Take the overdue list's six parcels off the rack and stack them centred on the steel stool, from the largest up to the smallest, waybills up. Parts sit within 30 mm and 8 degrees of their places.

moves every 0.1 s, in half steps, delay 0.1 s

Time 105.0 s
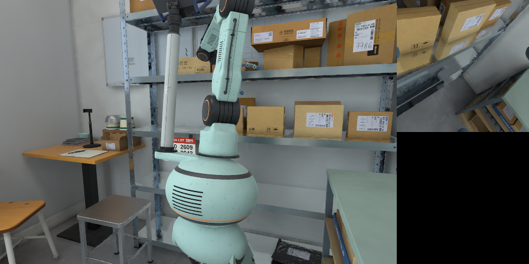C509 R560486562582554518518506402142t500418647i571541647m429541647e533426471

hold
E509500
E530499
E562498
E595497
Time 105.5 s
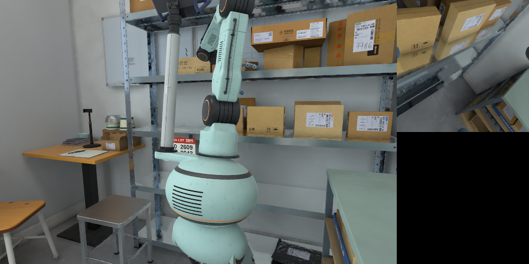C509 R560486562582555518518506402142t500418647i571541647m429541647e533426471

E622496
E640495
E645495
E638496
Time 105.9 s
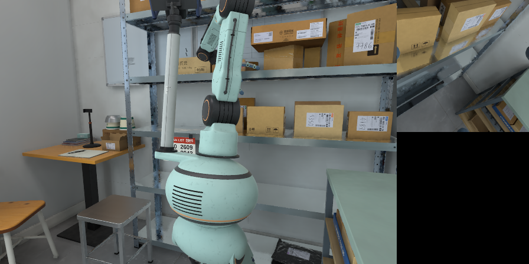C509 R560486562582555518518506402142t500418647i571541647m429541647e533426471

E618496
E589497
E554498
hold
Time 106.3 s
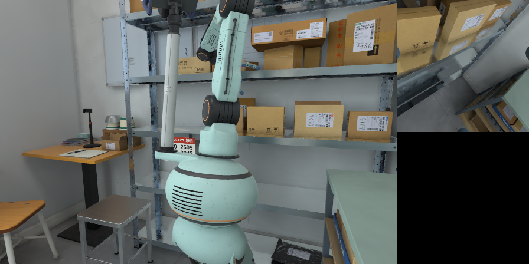C509 R560486562582555518518506402142t500418647i571541647m429541647e533426471

hold
hold
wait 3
E499500
E487498
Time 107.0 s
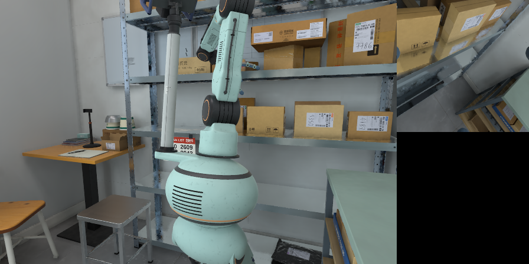C509 R560486562582555518518506402142t500418647i571541647m429541647e533426471

E464494
E434489
E404484
E377479
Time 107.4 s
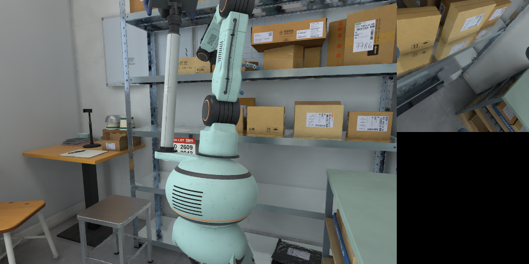C509 R560486562582555518518506402142t500418647i571541647m429541647e533426471

E356475
E342473
E336472
E338472
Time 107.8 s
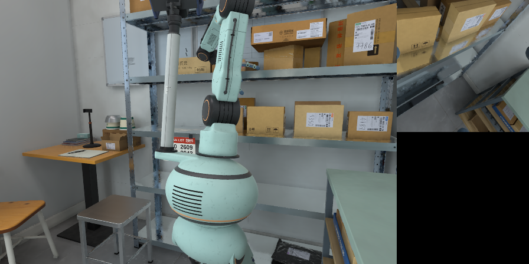C509 R560486562582555518518506402142t500418647i571541647m429541647e533426471

E349474
E366477
E391482
E422487
